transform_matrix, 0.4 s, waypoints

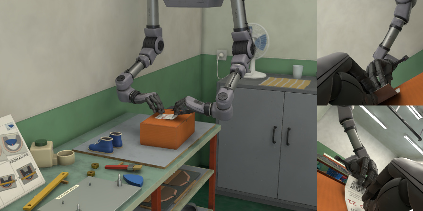R 254 -21 139, 0 71 -70, 9 70 71, 0, tips 14 43 122, 21 52 126, 5 51 126, -12 61 121, -29 52 109. L 243 66 147, 17 -79 -59, -21 56 -80, 0, tips 15 -43 124, 21 -52 125, 5 -54 125, -11 -50 121, -29 -50 110. Base. Camera 1822 1045 686, -79 -55 -26, -56 83 -1
right matrix: -0.996 0.091 -0.002 0.254 0.062 0.701 0.710 -0.021 0.066 0.707 -0.704 0.139; gripper: 0.000; thumb: 0.014 0.043 0.122; index: 0.021 0.052 0.126; middle: 0.005 0.051 0.126; ring: -0.012 0.061 0.121; little: -0.029 0.052 0.109
left matrix: -0.964 -0.208 0.165 0.243 -0.256 0.558 -0.790 0.066 0.072 -0.804 -0.591 0.147; gripper: 0.000; thumb: 0.015 -0.043 0.124; index: 0.021 -0.052 0.125; middle: 0.005 -0.054 0.125; ring: -0.011 -0.050 0.121; little: -0.029 -0.050 0.110
base: 0.000 0.000 0.000

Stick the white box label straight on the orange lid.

right matrix: -0.996 0.091 -0.003 0.253 0.062 0.703 0.709 -0.019 0.066 0.706 -0.705 0.132; index: 0.021 0.051 0.126; middle: 0.005 0.049 0.125
left matrix: -0.964 -0.209 0.164 0.243 -0.256 0.559 -0.789 0.065 0.073 -0.802 -0.592 0.148; thumb: 0.017 -0.053 0.120; index: 0.020 -0.044 0.122; middle: 0.005 -0.049 0.122; ring: -0.011 -0.049 0.121; little: -0.029 -0.051 0.110
